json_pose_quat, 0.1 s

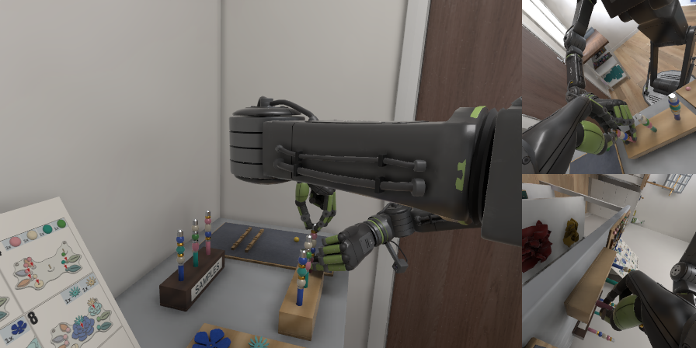R 535 216 69, 46 81 -37, -87 50 1, 1, tips 16 35 124, 17 55 126, 7 45 62, -10 43 56, -22 41 51. L 542 217 156, 0 -1 -100, 44 90 -1, 3, tips 15 -38 124, 24 -55 125, 6 -56 126, -10 -43 56, -22 -42 51. Base. Camera -65 479 404, 95 -22 -21, -22 -97 3
{"right": {"position": [0.535, 0.216, 0.069], "rotation": [0.483, -0.414, 0.718, 0.283], "gripper": 0.001, "thumb": [0.016, 0.035, 0.124], "index": [0.017, 0.055, 0.126], "middle": [0.007, 0.045, 0.062], "ring": [-0.010, 0.043, 0.056], "little": [-0.022, 0.041, 0.051]}, "left": {"position": [0.542, 0.217, 0.156], "rotation": [0.000, 0.227, 0.974, -0.007], "gripper": 0.003, "thumb": [0.015, -0.038, 0.124], "index": [0.024, -0.055, 0.125], "middle": [0.006, -0.056, 0.126], "ring": [-0.010, -0.043, 0.056], "little": [-0.022, -0.042, 0.051]}, "base": [0.000, 0.000, 0.000]}

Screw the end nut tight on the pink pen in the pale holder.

{"right": {"gripper": 0.000, "thumb": [0.017, 0.049, 0.119], "index": [0.018, 0.040, 0.120], "little": [-0.021, 0.041, 0.051]}, "left": {"position": [0.542, 0.218, 0.156], "rotation": [-0.001, 0.252, 0.968, -0.001], "gripper": 0.000, "thumb": [0.014, -0.046, 0.122], "index": [0.023, -0.051, 0.124], "middle": [0.006, -0.051, 0.124], "ring": [-0.010, -0.042, 0.056]}}
